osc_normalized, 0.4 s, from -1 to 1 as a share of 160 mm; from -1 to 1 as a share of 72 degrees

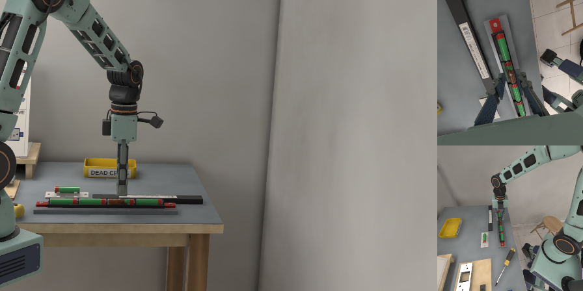R 448 -3 67, 1 0 -100, -73 -69 -1, 28. Base. Camera -875 -1145 566, 82 53 -22, 56 -83 6

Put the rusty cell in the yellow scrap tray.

[-0.006, -0.003, -0.013, 0.000, 0.000, 0.000, 0.59, 0.000, 0.000, 0.000]
